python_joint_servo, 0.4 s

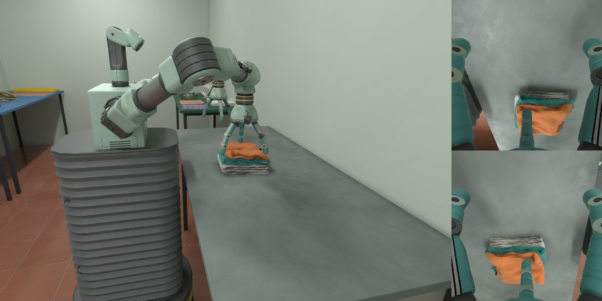R joints 135 46 -127 112 -91 93 66, 437 -256 184, 0 0 -100, -76 65 0, 142, tips 0 -82 146, 71 41 146, -71 41 147. L joints 123 49 -111 105 -103 108 47, 465 273 184, 0 0 -100, 87 49 0, 142, tips 0 82 147, 71 -41 147, -71 -41 146. Torso joints 262. Base. Camera 160 -1107 473, 23 92 -32, 97 -24 2
right.servo_j([2.349, 0.800, -2.208, 1.956, -1.592, 1.630, 1.160])
right.gripper.move(0.142)
right.move_thumb(0.000, -0.082, 0.146)
right.move_index(0.071, 0.041, 0.146)
right.move_middle(-0.071, 0.041, 0.147)
left.servo_j([2.141, 0.854, -1.945, 1.831, -1.804, 1.877, 0.813])
left.gripper.move(0.142)
left.move_thumb(0.000, 0.082, 0.147)
left.move_index(0.071, -0.041, 0.147)
left.move_middle(-0.071, -0.041, 0.146)
torso.move(0.262)
base.move(0.000, 0.000, 0.000)

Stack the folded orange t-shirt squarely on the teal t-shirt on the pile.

finish()
